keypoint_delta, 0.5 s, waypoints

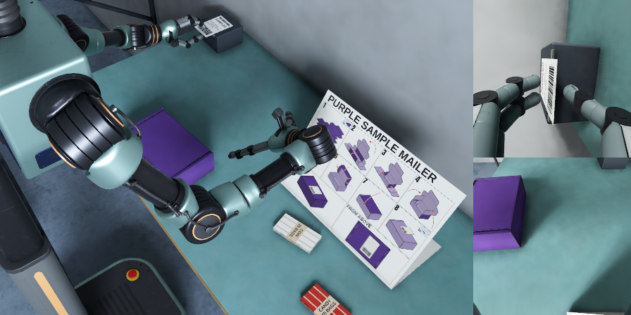R 57 993 907, -53 56 64, 77 -1 64, 126, tips 0 -102 126, 12 101 130, -12 102 129. L -132 1072 1471, 90 21 38, -17 98 -13, 26, tips 0 22 146, 12 -21 147, -12 -21 147. Base. Camera 1150, 0 77 64, 100 0 0

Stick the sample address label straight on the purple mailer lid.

R500500499499500501499499501t500500500i500501499m500500500 L503502501501490502497508500t500495500i500505500m500505500
